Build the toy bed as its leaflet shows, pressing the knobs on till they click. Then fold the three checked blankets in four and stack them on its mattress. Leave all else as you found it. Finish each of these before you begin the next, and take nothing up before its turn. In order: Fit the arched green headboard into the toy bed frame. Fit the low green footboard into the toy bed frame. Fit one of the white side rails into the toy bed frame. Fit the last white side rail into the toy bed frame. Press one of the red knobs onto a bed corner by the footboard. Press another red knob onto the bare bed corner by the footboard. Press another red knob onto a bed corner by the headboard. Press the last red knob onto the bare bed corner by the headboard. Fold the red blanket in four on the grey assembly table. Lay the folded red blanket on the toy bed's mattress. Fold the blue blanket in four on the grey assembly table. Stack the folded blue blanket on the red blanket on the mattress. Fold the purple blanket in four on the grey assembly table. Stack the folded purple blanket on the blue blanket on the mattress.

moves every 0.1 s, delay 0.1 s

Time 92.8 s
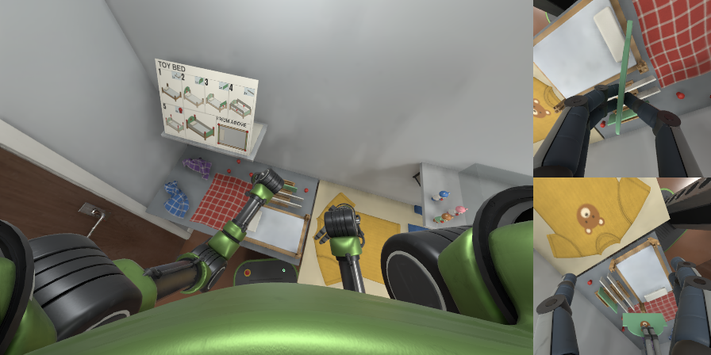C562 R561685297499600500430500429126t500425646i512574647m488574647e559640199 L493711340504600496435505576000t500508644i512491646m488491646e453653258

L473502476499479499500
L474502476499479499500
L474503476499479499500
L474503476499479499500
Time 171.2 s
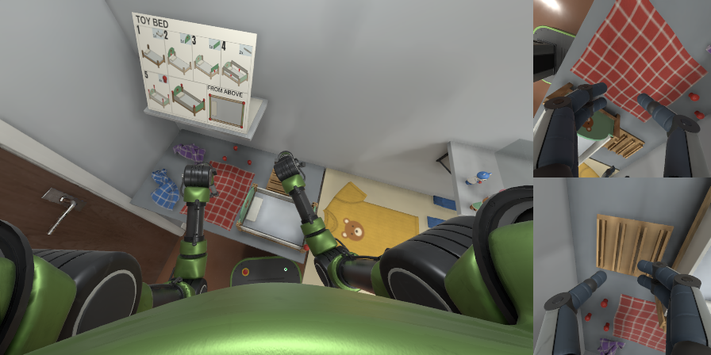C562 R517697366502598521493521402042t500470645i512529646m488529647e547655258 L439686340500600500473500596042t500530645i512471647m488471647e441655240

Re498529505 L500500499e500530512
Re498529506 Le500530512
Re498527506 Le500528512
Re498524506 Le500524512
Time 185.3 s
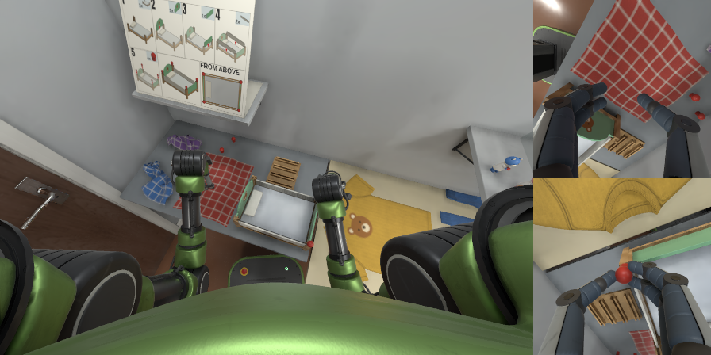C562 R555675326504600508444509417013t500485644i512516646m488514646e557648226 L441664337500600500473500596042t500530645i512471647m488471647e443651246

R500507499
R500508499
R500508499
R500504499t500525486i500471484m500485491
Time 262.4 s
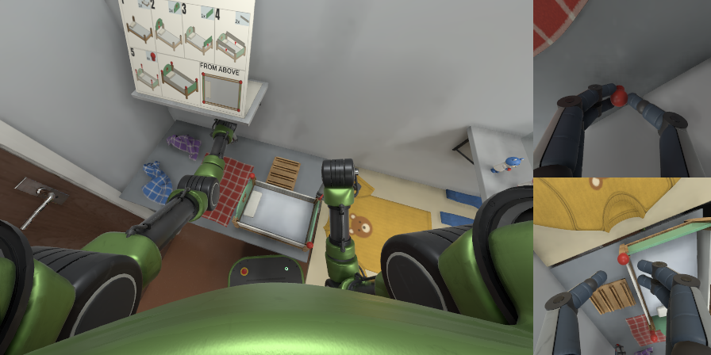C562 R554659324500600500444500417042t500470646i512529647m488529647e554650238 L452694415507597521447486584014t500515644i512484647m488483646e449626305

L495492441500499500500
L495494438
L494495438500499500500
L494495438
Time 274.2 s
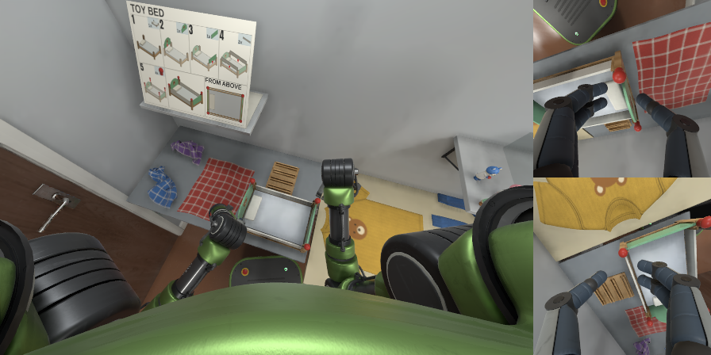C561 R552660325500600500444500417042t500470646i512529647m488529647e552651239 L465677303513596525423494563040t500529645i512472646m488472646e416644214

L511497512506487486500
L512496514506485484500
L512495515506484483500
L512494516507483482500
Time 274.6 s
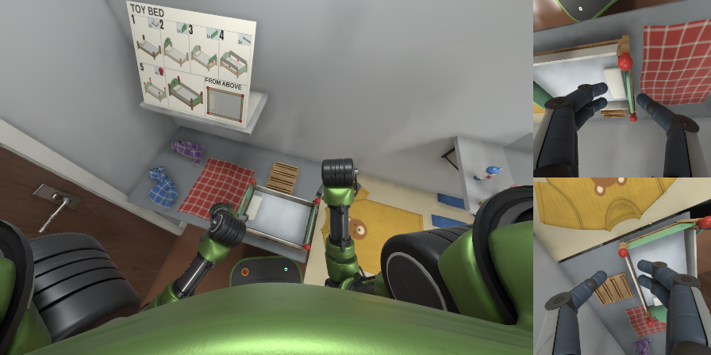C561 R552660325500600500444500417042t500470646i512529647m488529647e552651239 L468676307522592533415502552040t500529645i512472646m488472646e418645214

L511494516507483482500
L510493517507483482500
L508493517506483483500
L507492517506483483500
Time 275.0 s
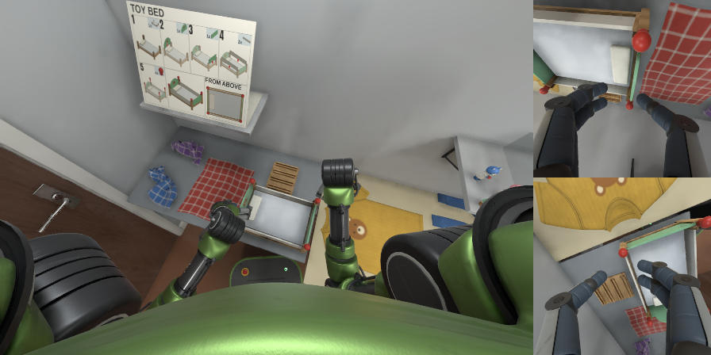C561 R552660325500600500444500417042t500470646i512529647m488529647e552651239 L472674312532584544408516537040t500529645i512472646m488472646e419645214

L505492517506483483500
L505492517506482483500
L503491517506482483500
L502491517506482483500
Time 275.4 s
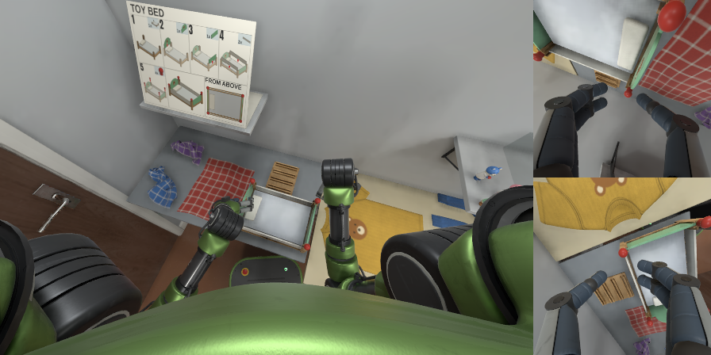C561 R552660325500600500444500417042t500470646i512529647m488529647e552651239 L474671318537575555407531521040t500529645i512472646m488472646e421646215

L500491517506482483500
L500491516506482483500
L499491516505482483500
L497491516505482483500
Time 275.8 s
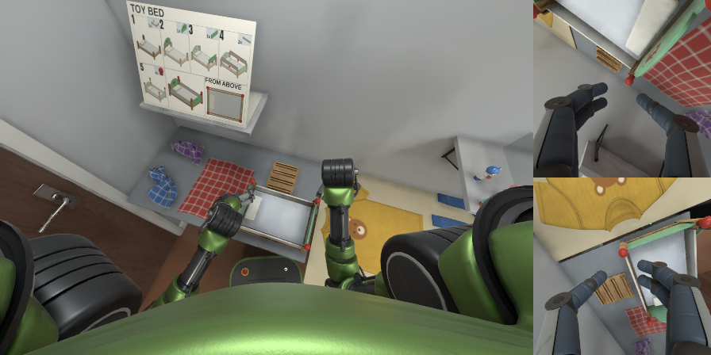C561 R552660325500600500444500417042t500470646i512529647m488529647e552651239 L474669323538564567412546506040t500529645i512472646m488472646e423646215

L496491515505482483500
L495492515505482484500
L494492514504481484500
L493493514504481484500
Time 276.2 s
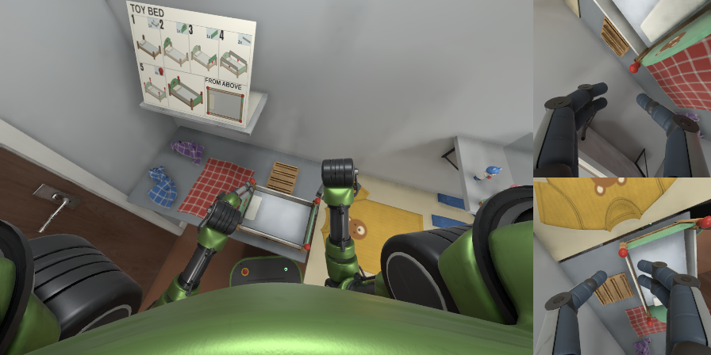C561 R552660325500600500444500417042t500470646i512529647m488529647e552651239 L473666329535554577421561492040t500529645i512472646m488472646e425646215

L492493513504481483500
L490493513504481483500
L489493512504481483500
L488494512504481484500
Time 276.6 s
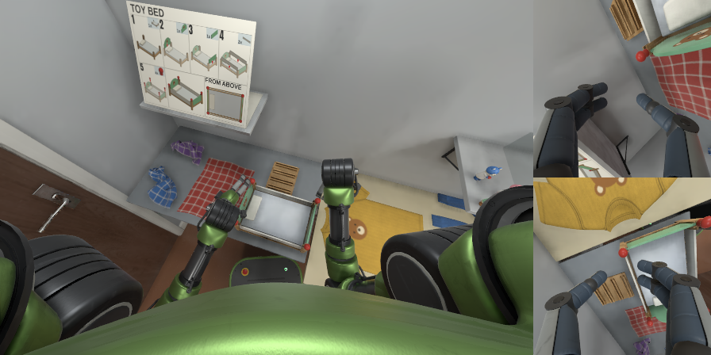C561 R552660325500600500444500417042t500470646i512529647m488529647e552651239 L470664333527545585436575481040t500529645i512472646m488472646e426647216

L488495511504481484500
L487496511504481484500
L487497510503481484500
L486497509503481484500
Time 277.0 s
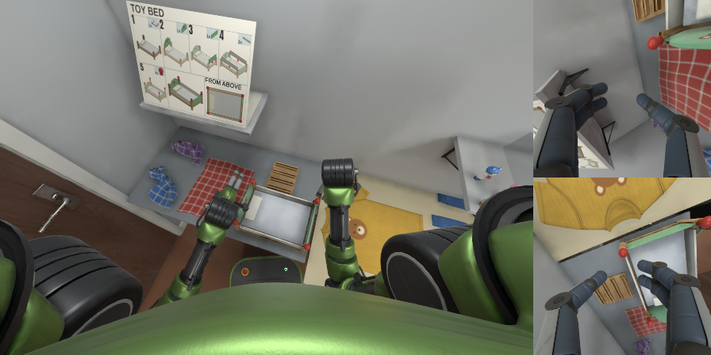C561 R552660325500600500444500417042t500470646i512529647m488529647e552651239 L466662337516538591455585473040t500529645i512472646m488472646e428647216

L485498508503481484500
L485499507503481484500
L485500506503481484500
L485500505503481484500
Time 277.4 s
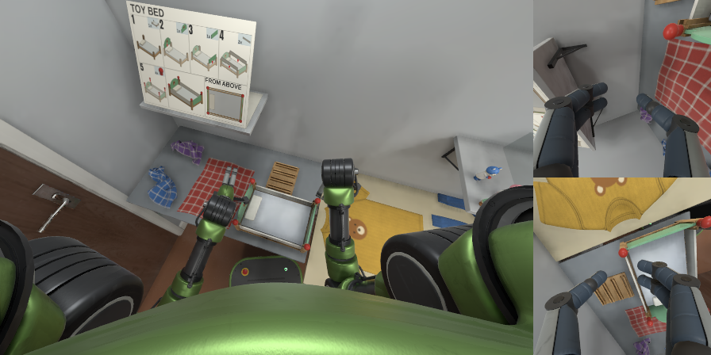C561 R552660325500600500444500417042t500470646i512529647m488529647e552651239 L461661340503533594476592468040t500529645i512472646m488472646e429648217

L484501504502481484500
L484502504502480484500
L484503503502480484500
L484504503502480484500
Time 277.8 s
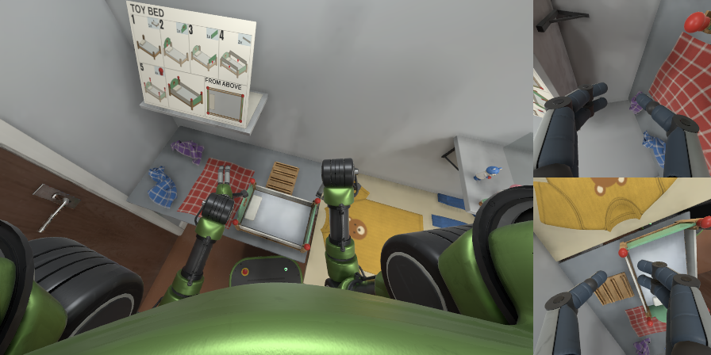C561 R552660325500600500444500417042t500470646i512529647m488529647e552651239 L456662342489532594499595468040t500529645i512472646m488472646e430648217

L484505502502481484500
L484505501501481484500
L484506500501481484500
L484507499501480484500
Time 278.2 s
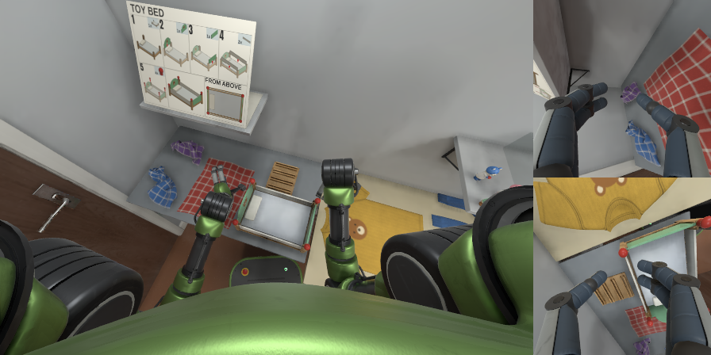C561 R552660325500600500444500417042t500470646i512529647m488529647e552651239 L451663342476533591521593472040t500529645i512472646m488472646e432648218

L485508498501480484500
L486509497501480484500
L486509497501481484500
L487510496500481484500
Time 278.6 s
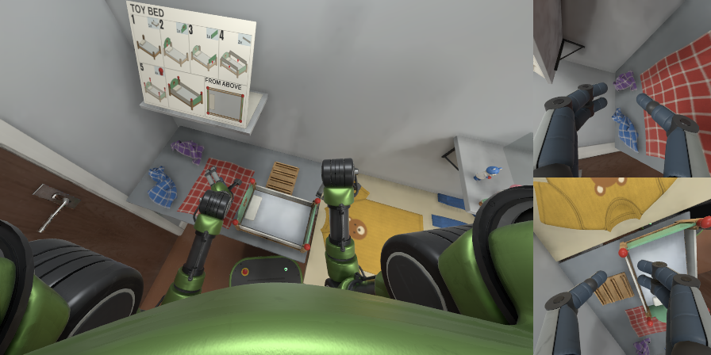C561 R552660325500600500444500417042t500470646i512529647m488529647e552651239 L446666342463538585542588479040t500529645i512472646m488472646e433648218

L487510496500481484500
L488511495500480484500
L489511495500480485500
L490512494500480485500
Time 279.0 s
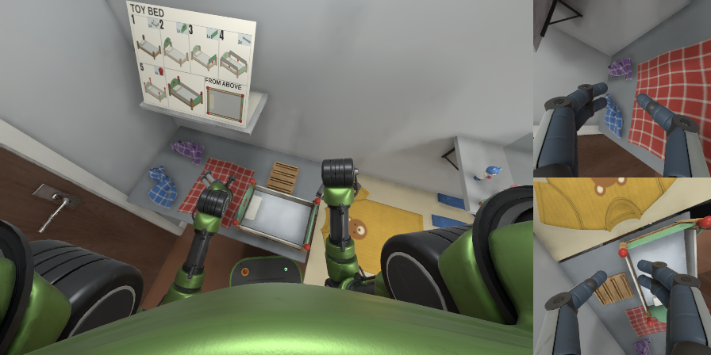C561 R552660325500600500444500417042t500470646i512529647m488529647e552651239 L442670341453545576560580490040t500529645i512472646m488472646e434649219

L491512494500481484500
L491512493500481484500
L492513493500481484500
L494513492499480484500
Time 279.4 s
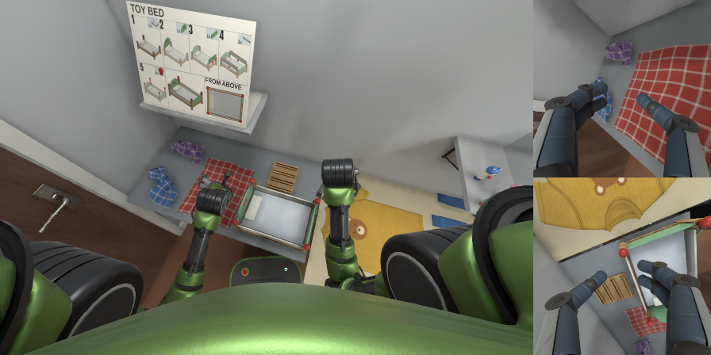C561 R552660325500600500444500417042t500470646i512529647m488529647e552651239 L439674339447553566573568504040t500529645i512472646m488472646e435649220

L495514493499480484500
L496514492499480484500
L497514492499481484500
L498513492499481484500
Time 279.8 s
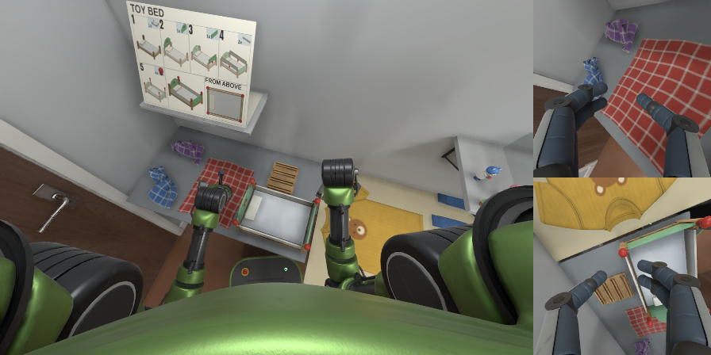C561 R552660325500600500444500417042t500470646i512529647m488529647e552651239 L437678337444563553581555519040t500529645i512472646m488472646e436649220

L499512493499483485500
L499510494499485487500
L500508495499488490500
L500506496499491493500
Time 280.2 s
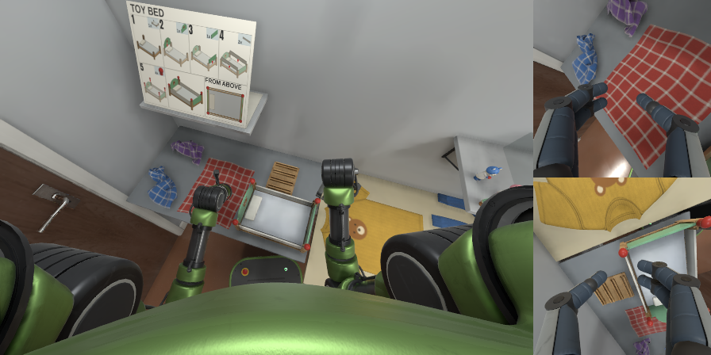C561 R552660325500600500444500417042t500470646i512529647m488529647e552651239 L437682335446573543584543534040t500529645i512472646m488472646e437649221

L500504497500494495500
hold
hold
hold
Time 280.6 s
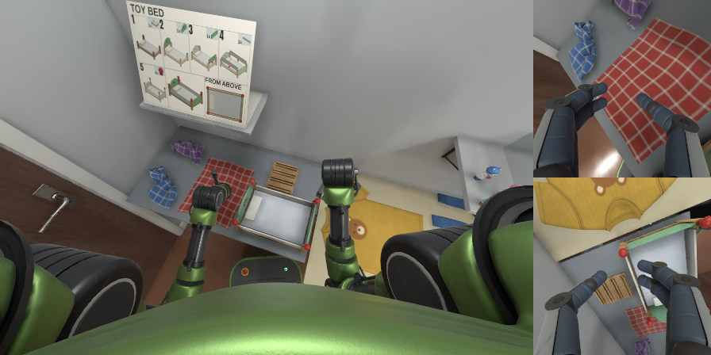C561 R552660325500600500444500417042t500470646i512529647m488529647e552651239 L437684334447576539584538539040t500529645i512472646m488472646e437649221

L500499499
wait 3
B500502499
B499509495
B498519488
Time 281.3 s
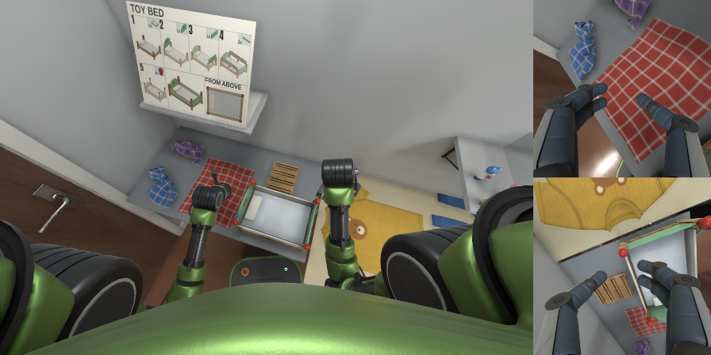C561 R552660325500600500444500417042t500470646i512529647m488529647e552651239 L437684334447576539584538539040t500529645i512472646m488472646e437649221

B496530482
B495540476
B494549471
B494557466
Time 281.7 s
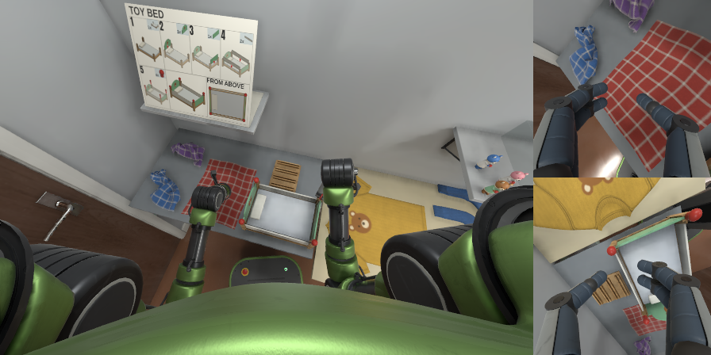C561 R559659323500600500444500417042t500470646i512529647m488529647e560650238 L443682333447576539584538539040t500529645i512472646m488472646e445648220

B494563463
B494567460
B494570458
B493571457
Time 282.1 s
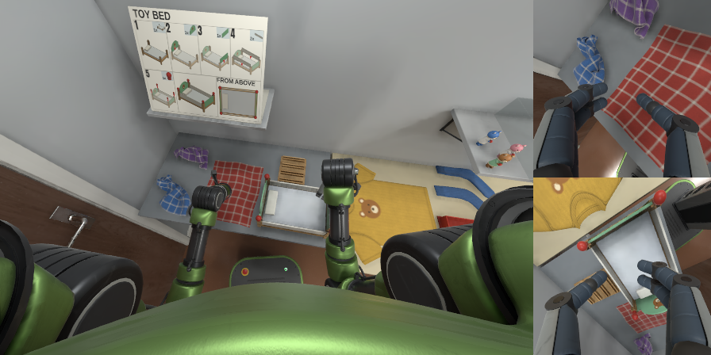C562 R554662322500600500443500418042t500470646i512529647m488529647e556653238 L439685333448576540584538538040t500529645i512472646m488472646e441651220

B493571457
B493569459
B494566461
B494561464
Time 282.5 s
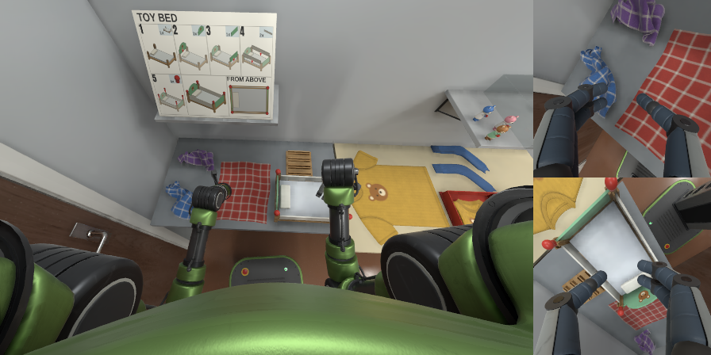C562 R554665328500600500443500418042t500470646i512529647m488529647e556657244 L438689338448576539584538538040t500529645i512472646m488472646e441655226

B495555467
B495547471
B496538477
B496528483
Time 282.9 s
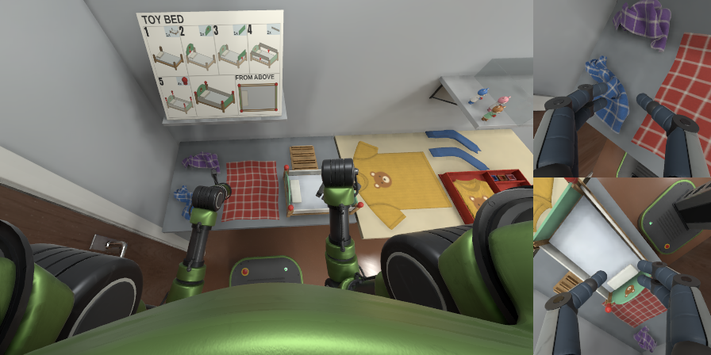C562 R553662321500600500444500417042t500470646i512529647m488529647e554653236 L437686331448576539584538539040t500529645i512472646m488472646e440651218

B498518489
hold
hold
hold
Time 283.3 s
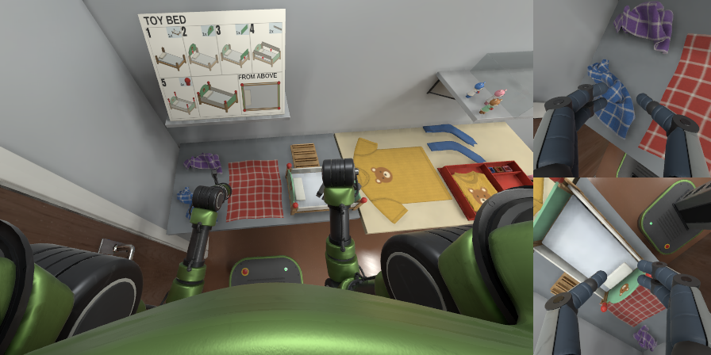C563 R558667329500600500444500417042t500470646i512529647m488529647e558658243 L442691337448576539584538539040t500529645i512472646m488472646e443657225

R494501503500498500500i500499500 L502501502499498499500t500501500 B500501500
R484502506500496499500 L501502505498496497500
R471503511499492498500 L501505509497493495500
R461505516499490497500 L502507514495491494500
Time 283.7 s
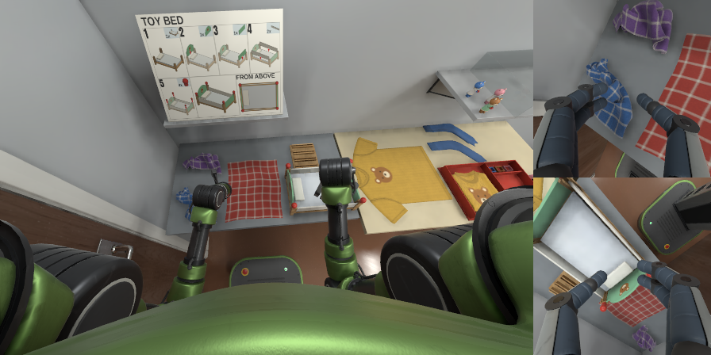C562 R554666325500600500447500415042t500470646i512529647m488529647e557657239 L441689333447577536583537541040t500529645i512472646m488472646e442655221

R454508521498487497500 L505509517494488492500
R449509524498485497500 L507509520494486491500
R445510526498484497500 L507510521494485489500
R443511527498484497500 L507510522494484489500
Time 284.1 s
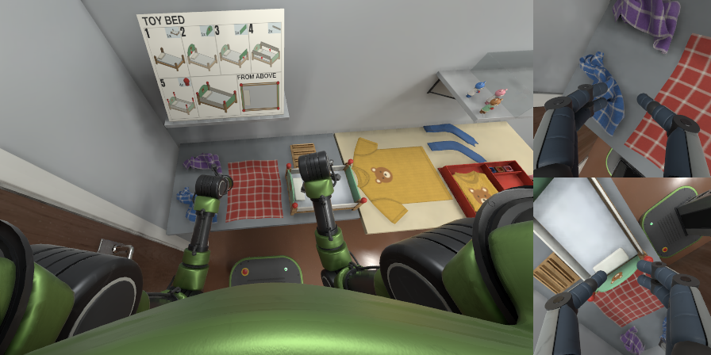C562 R542668332504600498458500409041t500470646i512529647m488529647e557657246 L444692338450583525580533549041t500530645i512472646m488472646e445657230

R445515528499485497500 L506511522495484488500
R449521530499486497500 L506511522496483488500
R455528533500488497500 L506511521497483487500
R459533535500489498500 L506510521497483487500
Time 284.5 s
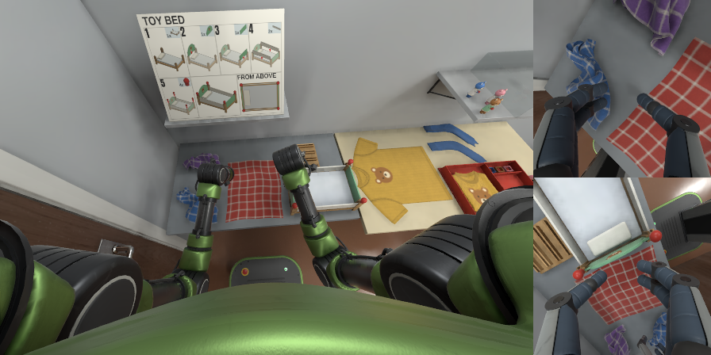C562 R525673340509600497473499404041t500470646i512529647m488529647e552657256 L446696344457590512574527561041t500530645i512472646m488472646e447657241

R462535536500490498500 L506510521498483487500
R463536536500490499500 L506511522498483487500
R463537536500490499500 L506511521499483487500
R464538536501490499500 L506511521500483487500
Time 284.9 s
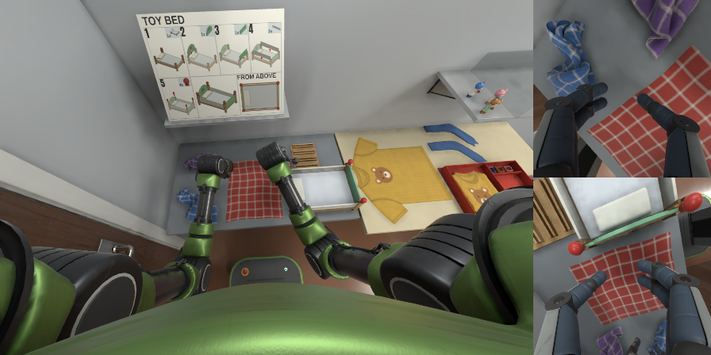C562 R513684352512599497484499401041t500470646i512529647m488529647e547655264 L448700351469595503565519573041t500530645i512472646m488472646e447657250

R471539538501491500500 L506511522501482487500
R479541541501491502500 L506512523502482487500
R489542543501492504500 L507514527502481487500
R498543545501492505500 L508517532503481488500
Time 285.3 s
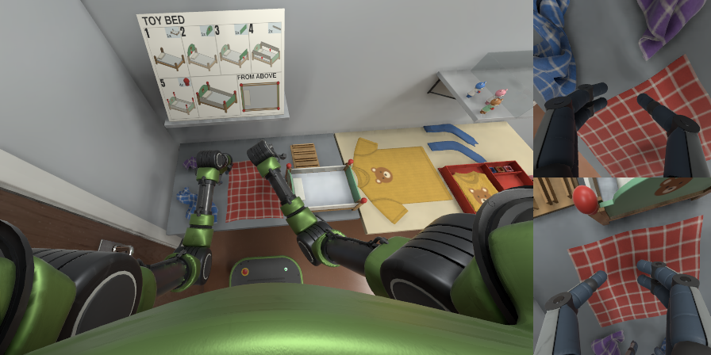C563 R504696364512599498494499400041t500470646i512529647m488529647e541652272 L450704358482598499552510585041t500530645i512472646m488472646e448656256

R505543546501493506500 L509520540503480489500
R510542545501493507500 L510522546503480491500
R517535540501495507500 L510522546502481492500
R524527533501497507500 L509520542502484494500
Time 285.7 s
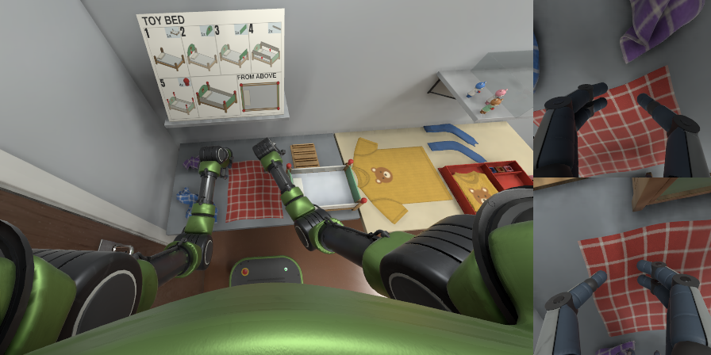C563 R504710377507600499502499400041t500470646i512529647m488529647e539649282 L453710370494600499534503594041t500530645i512472646m488472646e447654266

R525518524501499506500 L507516533502488495500
R522512517501500505500 L506511524502491497500
R515507509 L504506515502494498500
L502503507
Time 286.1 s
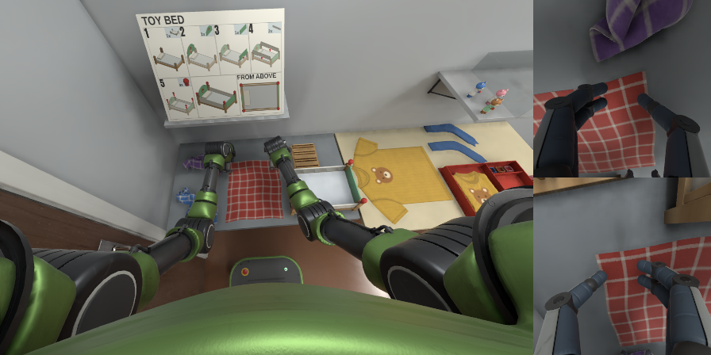C562 R510716387501600499503499400041t500470646i512529647m488529647e540646288 L454715382499600499521501598041t500530645i512472646m488472646e447649278

hold
hold
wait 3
R501499499 L501499499
hold
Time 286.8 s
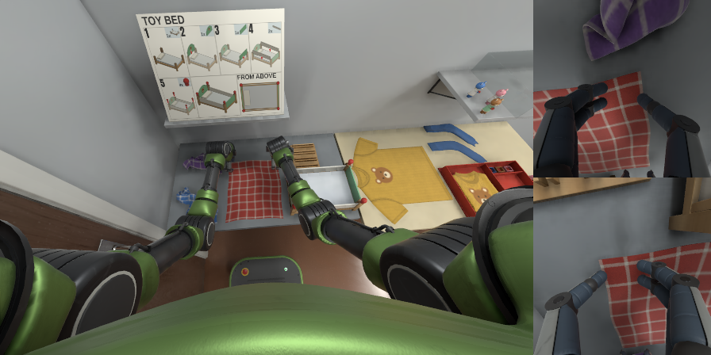C563 R512717386500600500503500400041t500470646i512529647m488529647e542646288 L455716382500600500519500598041t500530645i512472646m488472646e448649278

hold
R501500499 L501500499
R501502499 L501502499499500500500
R501505499 L501505499
R500507500499500500500 L500508499
R500508500 L500509499499500500500
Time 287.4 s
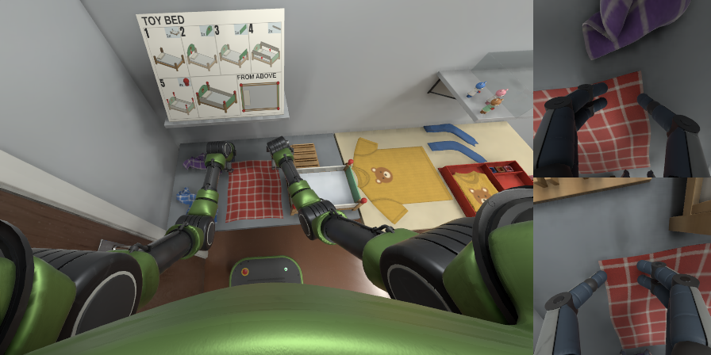C563 R513717386500600500503500400041t500470646i512529647m488529647e542646288 L455717382500600500519500598041t500530645i512472646m488472646e448649278

R500508499 L500509499
R500507499 L500507499499500500500
R500505499 L500505498
hold
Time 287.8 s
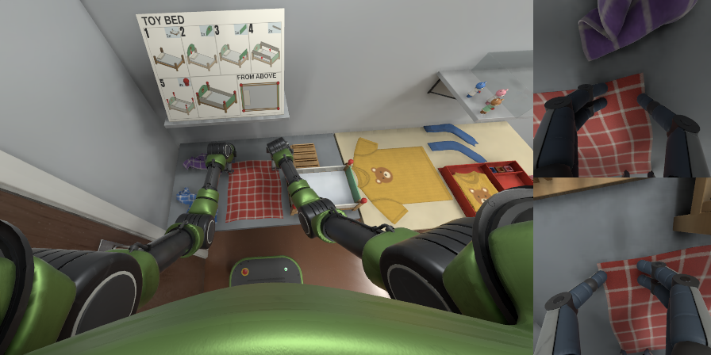C563 R513720386500600499503499400041t500470646i512529647m488529647e542646289 L455720381500600499519501598041t500530645i512472646m488472646e448648279

R500501499 L500501499
hold
hold
hold
Rt500504500i500495500m500496500 Lt500497500i500504500m500503500
